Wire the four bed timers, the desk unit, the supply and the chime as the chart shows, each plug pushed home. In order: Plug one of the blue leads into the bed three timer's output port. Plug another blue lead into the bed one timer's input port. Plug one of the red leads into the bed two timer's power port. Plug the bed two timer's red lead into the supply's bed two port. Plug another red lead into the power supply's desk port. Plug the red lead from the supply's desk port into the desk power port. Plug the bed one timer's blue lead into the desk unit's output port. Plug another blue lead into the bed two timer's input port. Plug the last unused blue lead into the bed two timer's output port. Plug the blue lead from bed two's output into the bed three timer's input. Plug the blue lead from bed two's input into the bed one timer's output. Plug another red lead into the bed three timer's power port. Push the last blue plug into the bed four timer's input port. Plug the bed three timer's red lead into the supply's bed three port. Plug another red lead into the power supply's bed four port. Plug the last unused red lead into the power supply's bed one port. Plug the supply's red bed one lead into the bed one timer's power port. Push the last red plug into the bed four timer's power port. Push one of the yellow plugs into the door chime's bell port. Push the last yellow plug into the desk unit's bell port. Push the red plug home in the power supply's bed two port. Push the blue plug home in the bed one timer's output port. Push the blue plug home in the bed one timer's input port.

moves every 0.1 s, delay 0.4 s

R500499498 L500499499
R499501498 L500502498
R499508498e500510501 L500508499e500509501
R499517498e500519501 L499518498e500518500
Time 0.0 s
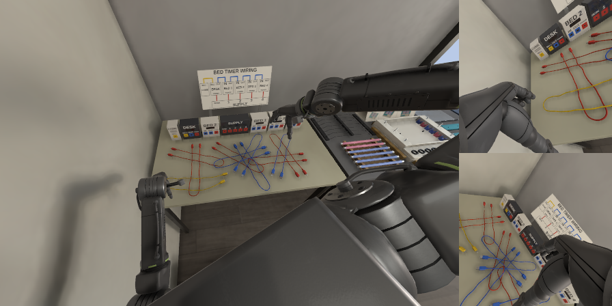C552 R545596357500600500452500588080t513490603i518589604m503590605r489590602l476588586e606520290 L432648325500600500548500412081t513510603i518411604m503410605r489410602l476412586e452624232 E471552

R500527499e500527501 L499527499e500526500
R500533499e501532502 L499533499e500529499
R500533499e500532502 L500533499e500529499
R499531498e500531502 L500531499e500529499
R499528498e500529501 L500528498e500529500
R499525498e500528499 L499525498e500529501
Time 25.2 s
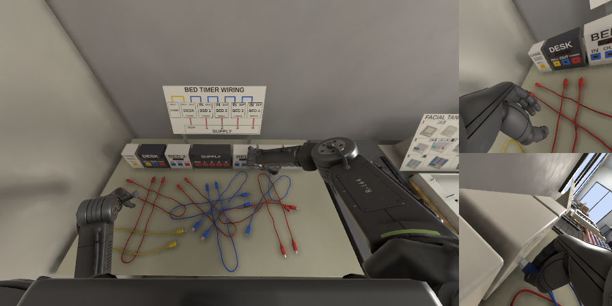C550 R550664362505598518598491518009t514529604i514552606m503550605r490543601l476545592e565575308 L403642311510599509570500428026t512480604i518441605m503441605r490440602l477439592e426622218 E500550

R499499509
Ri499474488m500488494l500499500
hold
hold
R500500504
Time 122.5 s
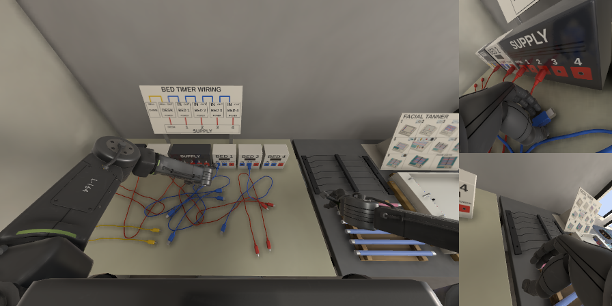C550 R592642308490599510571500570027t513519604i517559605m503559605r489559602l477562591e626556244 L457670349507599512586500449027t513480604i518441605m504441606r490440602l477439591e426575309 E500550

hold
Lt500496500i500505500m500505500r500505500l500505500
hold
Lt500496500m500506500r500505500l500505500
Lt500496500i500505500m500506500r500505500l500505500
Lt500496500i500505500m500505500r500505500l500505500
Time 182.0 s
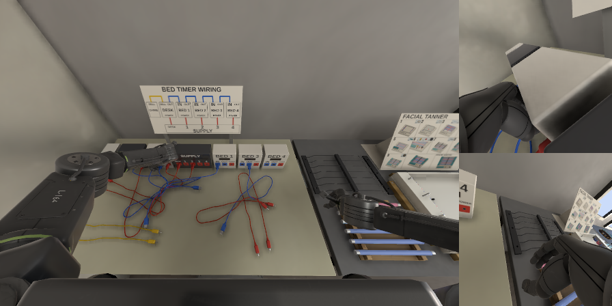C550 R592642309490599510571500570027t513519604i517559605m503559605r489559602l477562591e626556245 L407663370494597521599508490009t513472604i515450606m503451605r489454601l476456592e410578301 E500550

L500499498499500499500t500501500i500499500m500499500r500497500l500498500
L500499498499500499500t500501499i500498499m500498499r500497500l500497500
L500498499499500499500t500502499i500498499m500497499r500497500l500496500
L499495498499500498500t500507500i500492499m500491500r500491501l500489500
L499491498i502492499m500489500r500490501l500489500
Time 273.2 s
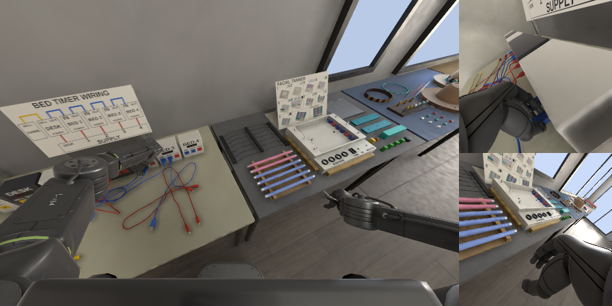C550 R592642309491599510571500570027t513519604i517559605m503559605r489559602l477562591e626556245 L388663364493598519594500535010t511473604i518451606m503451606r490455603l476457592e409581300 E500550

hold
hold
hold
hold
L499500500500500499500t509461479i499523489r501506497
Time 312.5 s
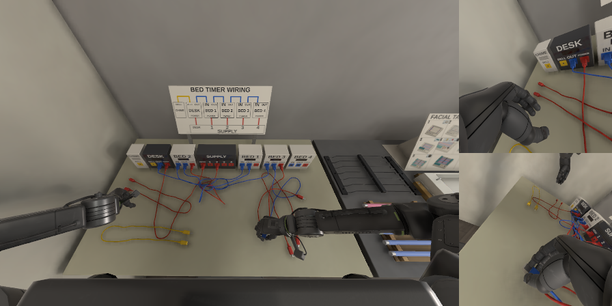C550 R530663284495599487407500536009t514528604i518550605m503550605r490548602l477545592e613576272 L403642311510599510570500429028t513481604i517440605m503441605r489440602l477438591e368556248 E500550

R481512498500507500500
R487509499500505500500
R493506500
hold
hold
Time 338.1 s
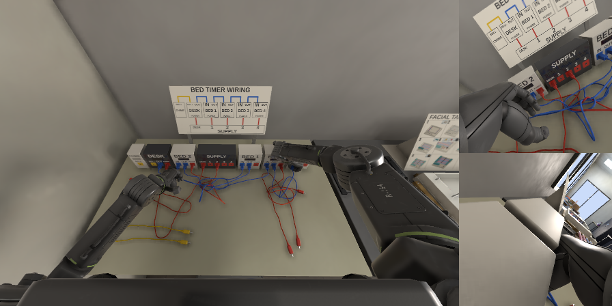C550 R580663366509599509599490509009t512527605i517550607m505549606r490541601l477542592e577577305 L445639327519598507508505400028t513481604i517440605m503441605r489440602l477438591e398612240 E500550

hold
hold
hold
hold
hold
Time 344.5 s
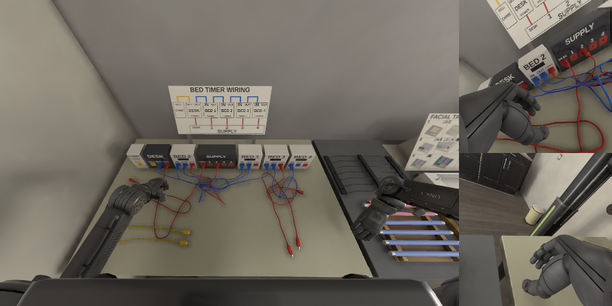C550 R623657285509599489426499433026t513520604i518559606m503559605r490560602l477561592e622560260 L432645321514599503516500401028t513481604i517440605m503441605r489440602l477438591e403614227 E500550

B503503523
B506506540
R497498500 L498501500 B508509554
B509510564
B509511569
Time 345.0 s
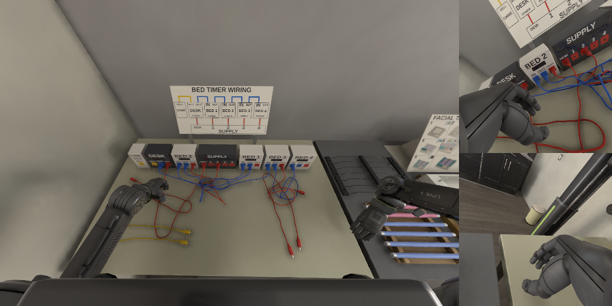C550 R623657285508599489426499433026t513520604i518559606m503559605r490560602l477561592e622560259 L432644321514599503516500401028t513481604i517440605m503441605r489440602l477438591e403614228 E500550

B509510570
B508510565
B507508556
B505507543
B504504528
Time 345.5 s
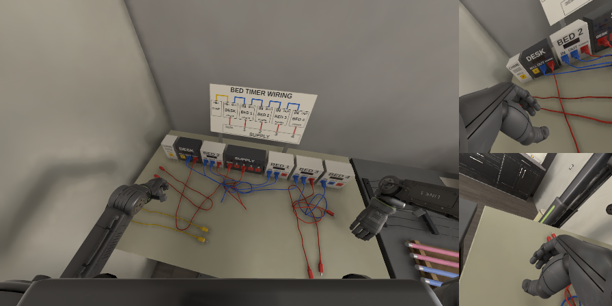C550 R623656285509599489426499433026t513520604i518559606m503559605r490560602l477561592e624560255 L432645321514599502516500401028t513481604i517440605m503441605r489440602l477438591e404614229 E500550

hold
hold
hold
hold
hold
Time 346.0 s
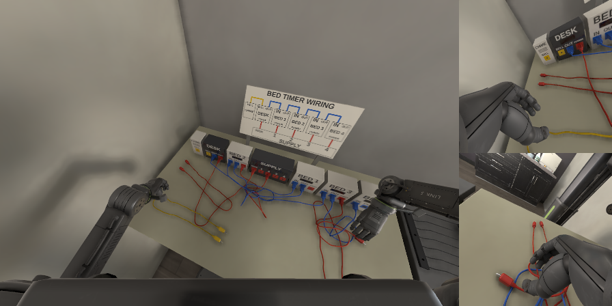C550 R623656285509599489426499433026t513520604i518559606m503559605r490560602l477561592e623560258 L433645321514599503516500401028t513481604i517440605m503441605r489440602l477438591e404614227 E500550

hold
R502502498
R506507495
R509514494
R509519493500499500500
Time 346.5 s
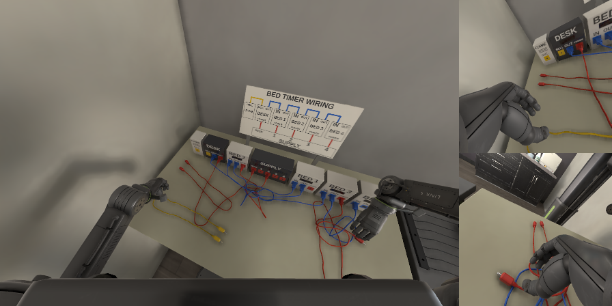C550 R623657285509599489426499433026t513520604i518559606m503559605r490560602l477561592e622560260 L433645321514599503516500401028t513481604i517440605m503441605r489440602l477438591e403614227 E500550

R510522493
R509523494
R507523495
R504522496
R502518497
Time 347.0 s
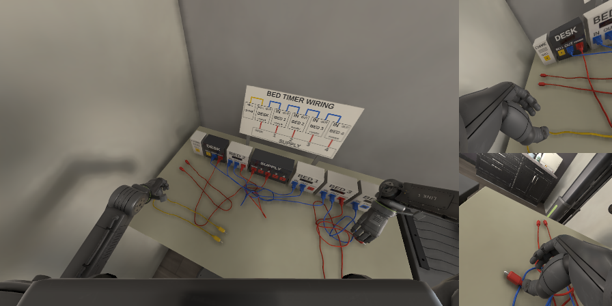C550 R625661284508599489426499433026t513520604i518559606m503559605r490560602l477561592e621562261 L433645321514599503516500401028t513481604i517440605m503441605r489440602l477438591e403614227 E500550

R501513498
hold
R499503499
R499501499
hold
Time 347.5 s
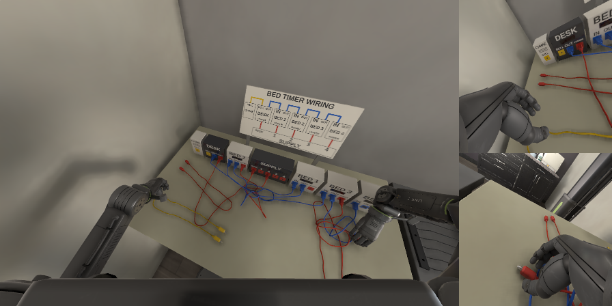C550 R628670282508599489426499432026t513520604i518559606m503559605r490560602l477561592e618568266 L433645321514599503516500401028t513481604i517440605m503441605r489440602l477438591e403614227 E500550

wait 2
Rt500504500i500494500m500495500r500495500l500496500
hold
Rt500504500i500494500m500495500r500495500l500495500
Rt500504500i500494500m500495500r500495500l500495500
Ri500494500m500495500r500495500l500495500
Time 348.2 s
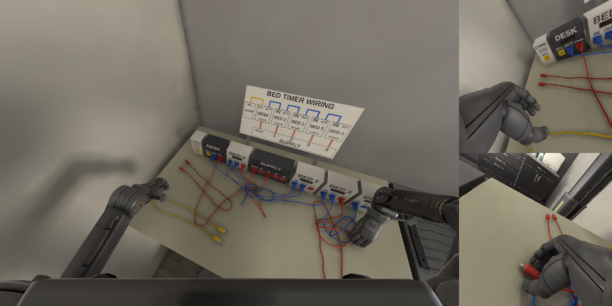C550 R628671282509599489426499432026t513520604i518559606m503559605r490560602l477561592e618570266 L433645321514599503516500401028t513481604i517440605m503441605r489440602l477438591e403614227 E500550

Rt500503500i500493499m500495500r500495500l500494500
Rt500504500i500493499m500495500r500495500l500494500
Rt500501500i500498500m500499500r500494500l500494500
Rt501512496i499493497m500497498r500493500l500493500
Rt502524491i498486494m501493496r500493500l500494500
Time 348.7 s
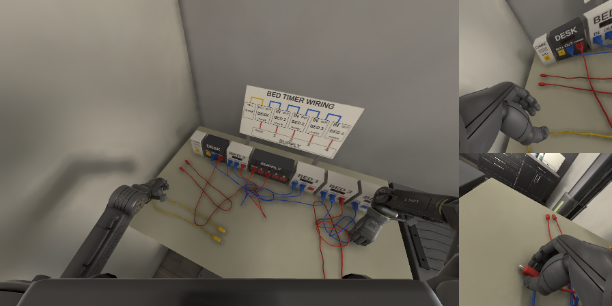C550 R628671282509599489426499432013t513525604i518550606m503551605r490552602l477554592e618570266 L433645321514599503516500401028t513481604i517440605m503441605r489440602l477438591e403614227 E500550

Rt504531486i498482492m501491496
Rr501495497
Rt503529487r501494497
Rl500499500
Rt502530486i496482492m500491496r501496498
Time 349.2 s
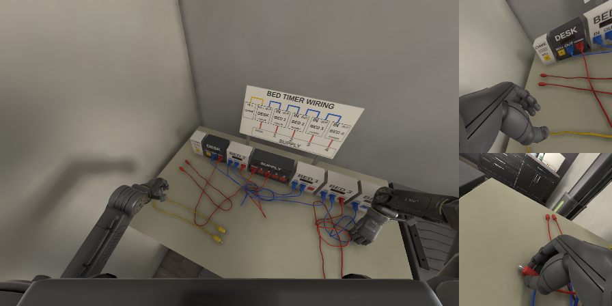C550 R628671282509599489426499432009t513526604i517548606m503549605r489545603l477545592e618570266 L433645321514599503516500401028t513481604i517440605m503441605r489440602l477438591e403614227 E500550

hold
hold
Ri500480491l500499500
R500497499
R501492498
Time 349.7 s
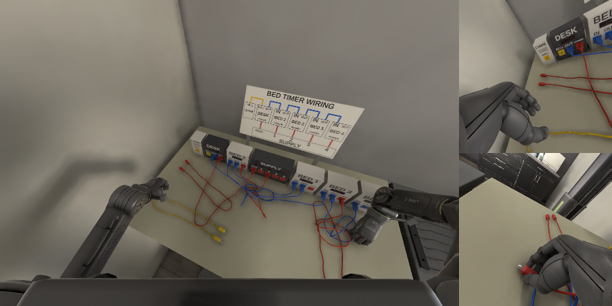C550 R628671282509599489426499432008t514527604i520547606m504547605r489543602l477543592e618570266 L433645321514599503516500401028t513481604i517440605m503441605r489440602l477438591e403614227 E500550

R502484496500503499500
R502474495500507499500
R501470495500515499500
R499470498500526500500
R498475501500535500500
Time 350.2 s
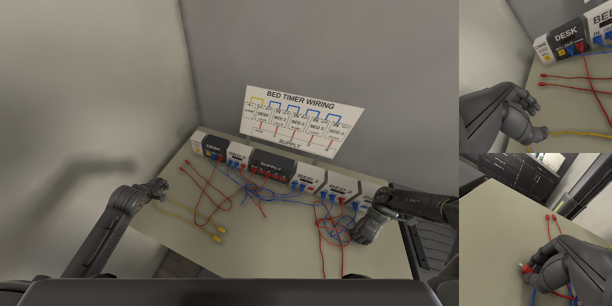C550 R628671282509599489426499432008t515527604i520548606m504548605r490542601l477542592e618570266 L433645321514599503516500401028t513481604i517440605m503441605r489440602l477438591e403614227 E500550

R495482503500540501500
R495488504500537500500
R495493503500530500500
R497496502500520500500
hold
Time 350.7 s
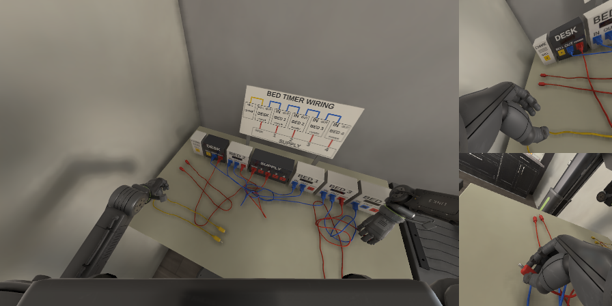C550 R629662281508599488415500447008t515527604i520548606m504548605r490542601l477541592e622563258 L433645321514599503516500401028t513481604i517440605m503441605r489440602l477438591e403614227 E500550

hold
hold
hold
B499501500
B496508500
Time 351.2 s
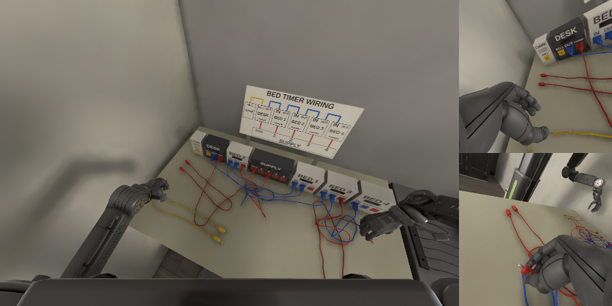C550 R627658283502599485401500487008t515527604i520548606m504548606r490541601l477541592e624561253 L433645321514599503516500401028t513481604i517440605m503441605r489440602l477438591e403614228 E500550

B489520500
B482533500
R494495497 B476544500
B473549500
B473549500
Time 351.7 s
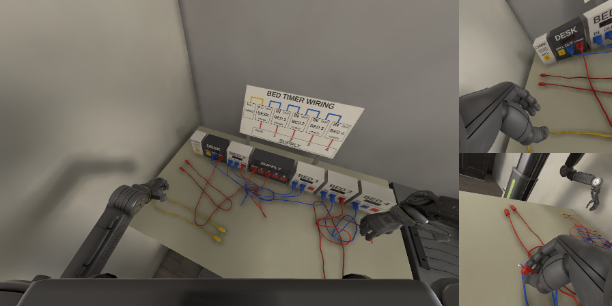C550 R627658282501599485401499488008t515527604i520548606m504548606r490541601l477541592e623561252 L432645321514599502516500401028t513481604i517440605m503441605r489440602l477438591e402614227 E500550

B476544501
B482534501
B489520500
hold
hold
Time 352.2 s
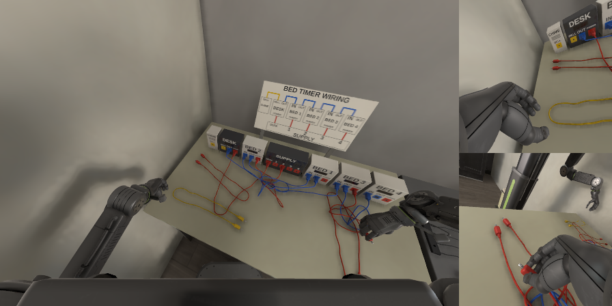C550 R627657283502599486401500488008t515527604i520548606m504548606r490541601l477541592e625561252 L433645321514599503516500401028t513481604i517440605m503441605r489440602l477438591e404614228 E500550

hold
hold
hold
hold
hold
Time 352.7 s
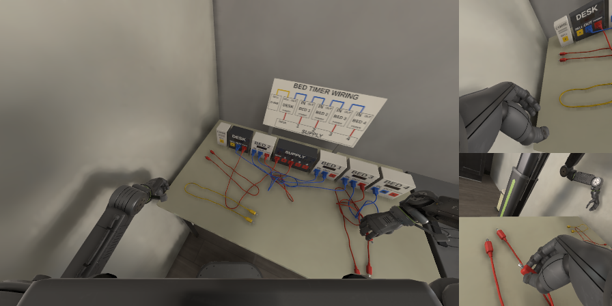C550 R627658283501599486401500488008t515527604i520548606m504548606r490541601l477541592e625561253 L433645321514599503516500401028t513481604i517440605m503441605r489440602l477438591e404615228 E500550

hold
hold
hold
hold
hold
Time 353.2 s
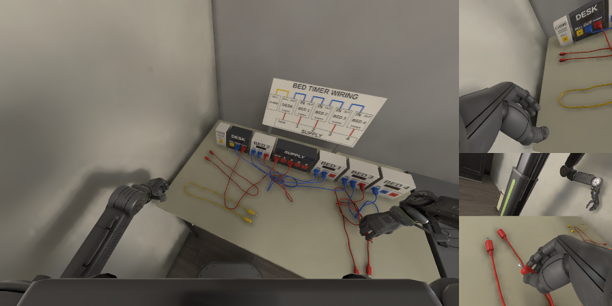C550 R627658283501599486401500488008t515527604i520548606m504548606r490541601l477541592e625561252 L433645321514599503516500401028t513481604i517440605m503441605r489440602l477438591e403614228 E500550

R500498505500504500500
R502497513500509500500
R505496527500519500500
R505495540500529499500
R500496551500539499500
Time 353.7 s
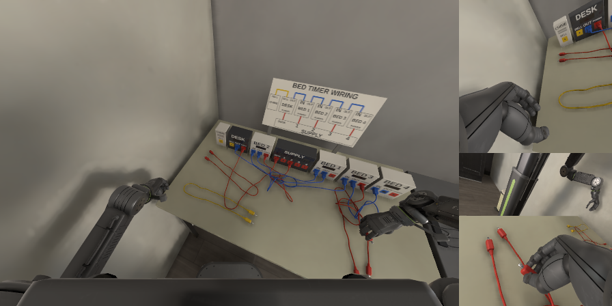C550 R627658283501599486401500488008t515527604i520548606m504548606r490541601l477541592e624561252 L433645321514599503516500401028t513481604i517440605m503441605r489440602l477438591e403614227 E500550

R493497557501546499500
R482500558501550500500
R474502555501552500500
R468504550501553500500
R467504545501554500500
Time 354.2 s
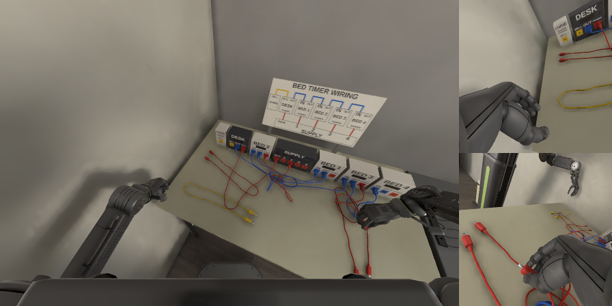C550 R628657294498599485401500515008t515527604i520548606m504548606r490541601l477541592e623563256 L433645321514599503516500401028t513481604i517440605m503441605r489440602l477438591e403614228 E500550

R467504540501554499500
R466504536501554500500
R463504534501553500500
R460503534502553500500e493487528
R458502533502549500500e488490539
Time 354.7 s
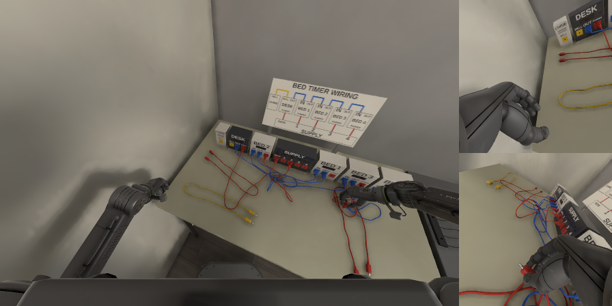C550 R620658315490599489433501574008t515527604i520548606m504548606r490541601l477541592e623562256 L433645321514599503516500401028t513481604i517440605m503441605r489440602l477438591e403614227 E500550

R459502528501544499500e486496538
R466503519500534498500e488505527
R474502512499524498500e491510517
R484501505499514499500e495509508
Re497505505
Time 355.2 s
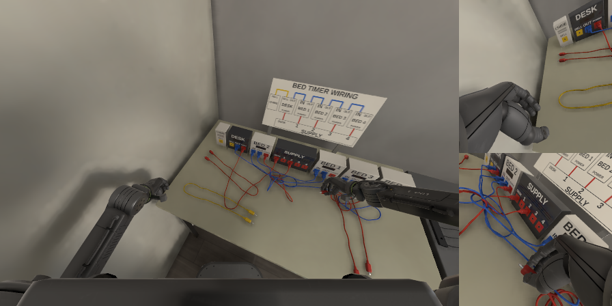C550 R605660331485599500498500600008t515527604i520548606m504548606r490541601l477541592e621559262 L433645321514599503516500401028t513481604i517440605m503441605r489440602l477438591e403614228 E500550

hold
hold
hold
hold
hold
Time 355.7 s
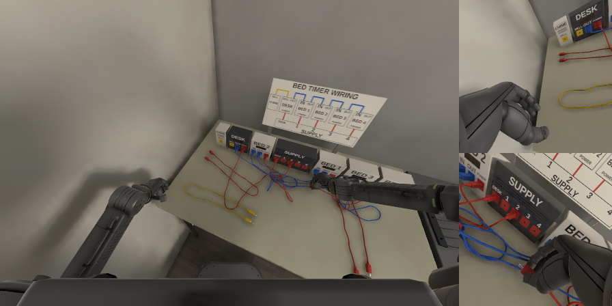C550 R596661336487599503531501595008t515527604i520548606m504548606r490541601l477541592e619561269 L433645321514599503516500401028t513481604i517440605m503441605r489440602l477438591e403614227 E500550

hold
R495499502501503500500
R489498506501506500500
R478497513501512500500e491510514
R468496520500519500500e486515520
R460496525500529500500
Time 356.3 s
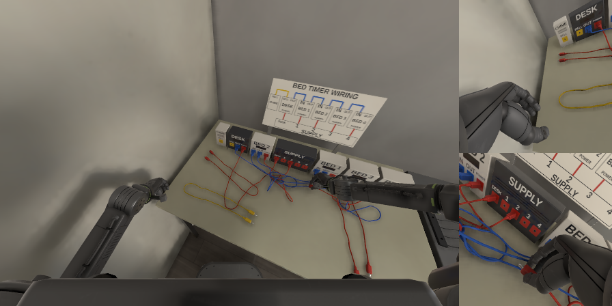C550 R596661336487599504531501595008t515527604i520548606m504548606r490541601l477541592e618561269 L433645321514599503516500401028t513481604i517440605m503441605r489440602l477438591e403614227 E500550

R456496527500537500500
R457496526500544500500
R462497522500549500500e454518548
R471498517500552500500e452517544
R482500513500553500500e453513539
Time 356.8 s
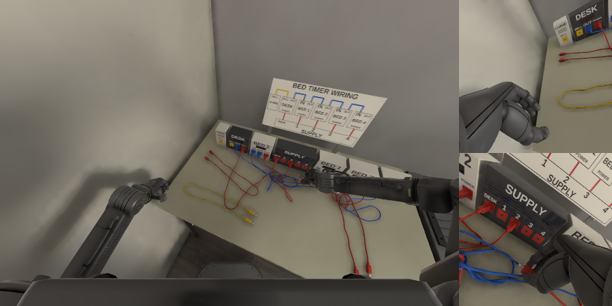C550 R586661343488599507552500585008t515527604i520548606m504548606r490541601l477541592e615565275 L433645321514599503516500401028t513481604i517440605m503441605r489440602l477438591e403614227 E500550

R494502507500553499500e456508533
R504503503500552499500e458500531
R512503500500549499500e463494527
R516503499500543499500e469495521
R515502499501533499500e477497515
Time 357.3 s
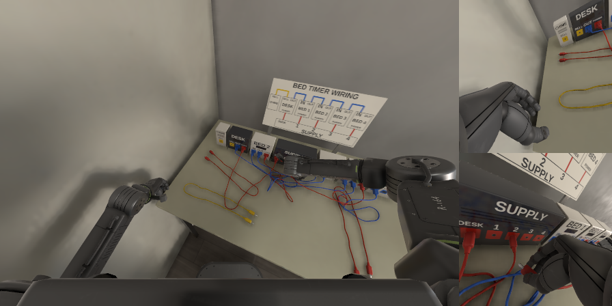C550 R575660352494599513594501535008t515527604i520548606m504548606r490541601l477541592e599572292 L433645321514599503516500401028t513481604i517440605m503441605r489440602l477438591e403614227 E500550

R512501499501524499500e484499509
hold
hold
hold
R501499500500501500500
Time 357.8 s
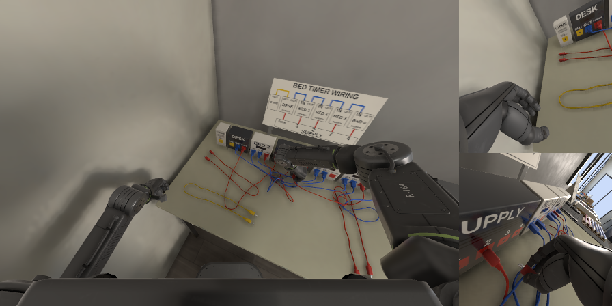C550 R579662351503599513597500477008t515527604i520548606m504548606r490541601l477541592e586571301 L433645321514599503516500401028t513481604i517440605m503441605r489440602l477438591e403614227 E500550

hold
hold
R504501505498502504500
R508502511496504508500
R511502517495506510500
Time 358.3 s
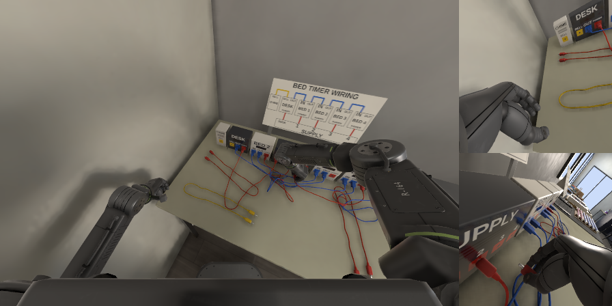C550 R581662352504599513595500468008t515527604i520548606m504548606r490541601l477541592e584571302 L433645321514599503516500401028t513481604i517440605m503441605r489440602l477438591e403614227 E500550

R513502521495506510500
R512501521497505507500
R509500518498503505500
R507500513
R505499509
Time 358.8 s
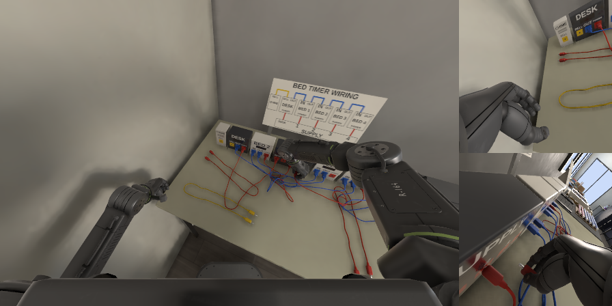C550 R583663355497600509593506464008t515527604i520548606m504548606r490541601l477541592e583573303 L433645321514599503516500401028t513481604i517440605m503441605r489440602l477438591e403614227 E500550

R503499507
R503499505
hold
hold
hold
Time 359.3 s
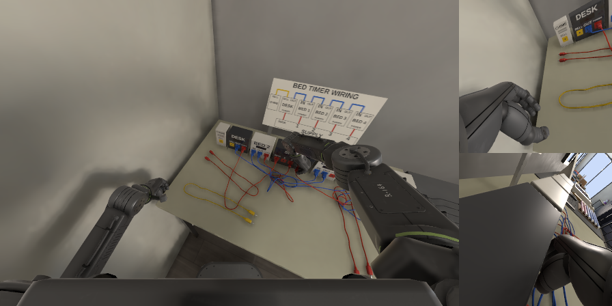C550 R586663362492599506591510461008t515527604i520548606m504548606r490541601l477541592e576577304 L433645321514599503516500401028t513481604i517440605m503441605r489440602l477438591e403614227 E500550

hold
R501499501502500499500t503534483i495478490m500488495l500499500
R501499502503500499500t504538479i495475488m500487494r500497499
R502499504504500499500t504539478
R502499505505500498500t505539477i496474487m501486493
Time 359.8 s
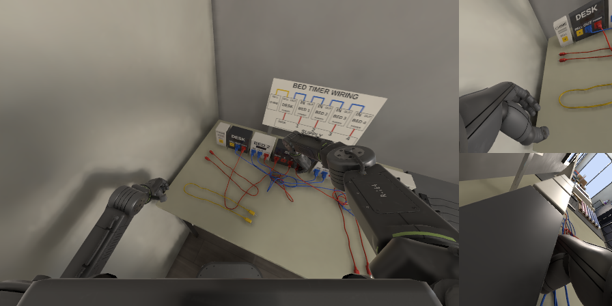C550 R587663363492599507591510461008t514527604i520548606m504548606r490542601l477541592e574578305 L433645321514599503516500401028t513481604i517440605m503441605r489440602l477438591e403614227 E500550

R503499506r501496498
R504500507
R504500507
R504500507
hold
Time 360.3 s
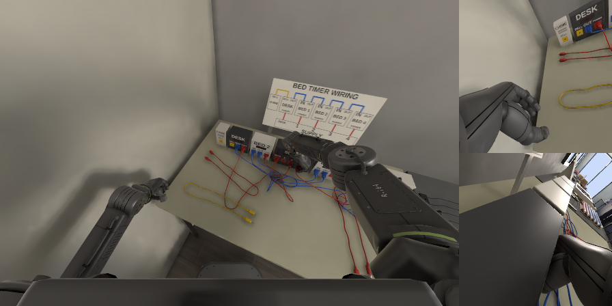C550 R587663364494599510592510461007t513528604i518548607m501548606r490542602l477541592e574578305 L433645321514599503516500401028t513481604i517440605m503441605r489440602l477438591e403614227 E500550

hold
R502500504501500500500
hold
hold
hold
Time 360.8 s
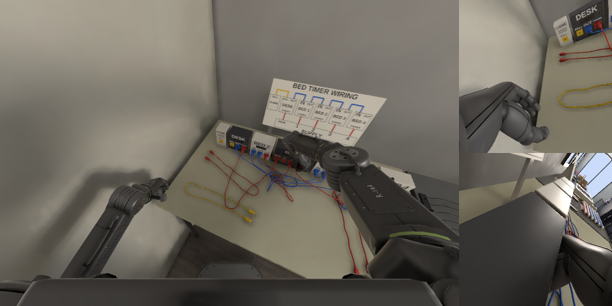C550 R588663366494599511592510461007t511528604i518548607m500548606r490542602l477541592e572580306 L433645322514599503516500401028t513481604i517440605m503441605r489440602l477438591e404615228 E500550

hold
L503500496e506503494
L507501485500501499500e519507479
L508501469501502498500e537510459
L505500454501501499500e552509443
L499499448500499501500e557503438
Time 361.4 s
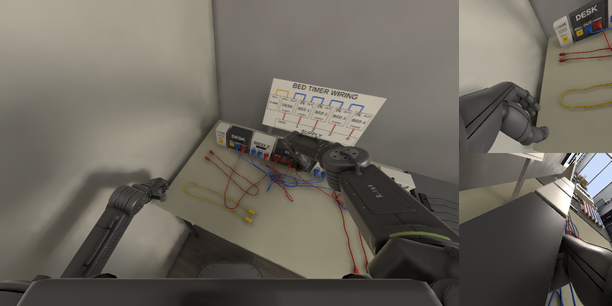C550 R588663367494599512592510462007t511528604i518548607m500548606r490542602l477541592e572580306 L433645322514599503516500401028t513481604i517440605m503441605r489440602l477438591e404615228 E500550

L494499454499498502500e550498448
L494500470e534496467
L496501485e518498484
Le507499494
L500500499499500501500
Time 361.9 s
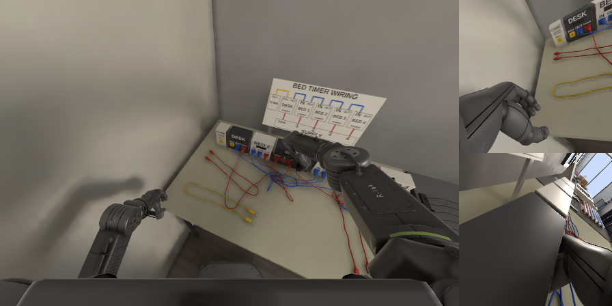C550 R588663367494599512592510462007t511528604i518548607m500548606r490542602l477541592e572579306 L434644308516599504515501401028t513481604i517440605m503441605r489440602l477438591e417617213 E500550

hold
hold
R501500501t507537480i498476488m504487493r500497498
R499500498t503518494i499489496m502494498r500499499
Rt500499500i500501500m499500500r500501500
